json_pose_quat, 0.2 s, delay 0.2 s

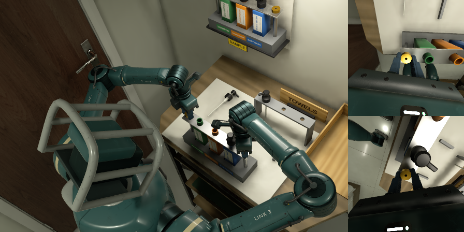R 420 -99 177, -1 0 -100, 79 61 0, 25. L 422 158 179, -1 1 -100, -21 -98 -1, 25. Base. Camera -20 -464 1203, 32 51 -80, 66 -72 -20
{"right": {"position": [0.420, -0.099, 0.177], "rotation": [0.002, -0.440, -0.898, 0.001], "gripper": 0.025}, "left": {"position": [0.422, 0.158, 0.179], "rotation": [0.004, -0.995, 0.103, 0.004], "gripper": 0.025}, "base": [0.000, 0.000, 0.000]}

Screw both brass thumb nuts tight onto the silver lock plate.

{"right": {"position": [0.420, -0.097, 0.177], "rotation": [0.002, -0.791, -0.611, 0.001], "gripper": 0.020}, "left": {"position": [0.424, 0.156, 0.179], "rotation": [-0.001, -0.847, 0.532, 0.001], "gripper": 0.020}}
